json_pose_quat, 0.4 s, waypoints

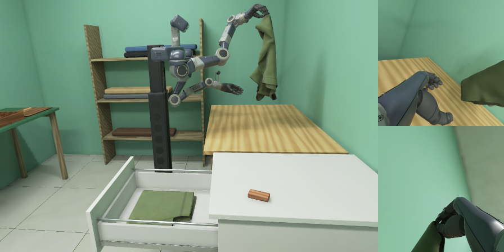R 631 -5 921, 78 -50 -37, 31 -20 93, 0, tips 14 38 125, 21 51 126, 3 51 126, -12 47 122, -28 49 109. L 472 154 402, 73 -57 -37, -61 -79 0, 73, tips 15 -3 124, 21 -91 126, 4 -91 126, -12 -92 122, -27 -90 109. Base. Camera 350 -1801 747, -13 94 -30, 99 12 -4
{"right": {"position": [0.631, -0.005, 0.921], "rotation": [0.491, 0.727, 0.397, 0.270], "gripper": 0.000, "thumb": [0.014, 0.038, 0.125], "index": [0.021, 0.051, 0.126], "middle": [0.003, 0.051, 0.126], "ring": [-0.012, 0.047, 0.122], "little": [-0.028, 0.049, 0.109]}, "left": {"position": [0.472, 0.154, 0.402], "rotation": [0.182, 0.784, -0.266, 0.530], "gripper": 0.073, "thumb": [0.015, -0.003, 0.124], "index": [0.021, -0.091, 0.126], "middle": [0.004, -0.091, 0.126], "ring": [-0.012, -0.092, 0.122], "little": [-0.027, -0.090, 0.109]}, "base": [0.000, 0.000, 0.000]}

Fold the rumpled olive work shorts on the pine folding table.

{"right": {"rotation": [0.492, 0.727, 0.396, 0.270], "thumb": [0.019, 0.072, 0.108], "index": [0.019, 0.033, 0.117], "middle": [0.005, 0.040, 0.120]}, "left": {"position": [0.471, 0.154, 0.402], "little": [-0.028, -0.093, 0.108]}}
